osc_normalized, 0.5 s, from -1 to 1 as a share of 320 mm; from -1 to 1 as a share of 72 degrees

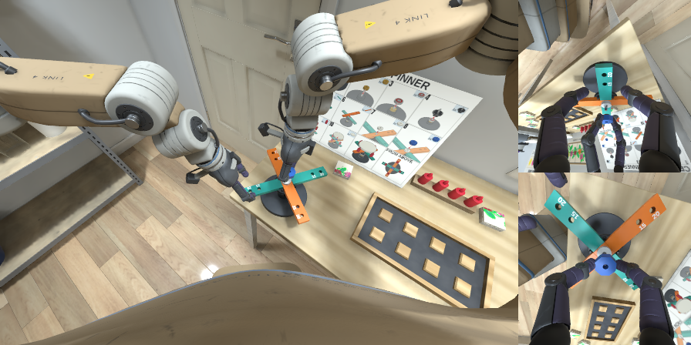R 369 -102 142, 0 0 -100, 85 -52 0, 25, tips 0 -20 146, 0 22 146. L 343 8 136, 10 -41 -91, 97 23 0, 48, tips 0 33 146, 0 -32 147. Base. Camera 90 -4 587, 54 -3 -84, -6 -100 0

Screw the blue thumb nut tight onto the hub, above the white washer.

[-0.002, 0.009, -0.032, 0.000, 0.000, 0.000, 0.84, 0.000, 0.000, 0.000, 0.000, 0.000, 0.000, 0.002, -0.004, -0.086, -0.006, 0.001, 0.000, 0.23, 0.000, 0.000, 0.000, 0.000, 0.000, 0.000, 0.000, 0.000, 0.000]
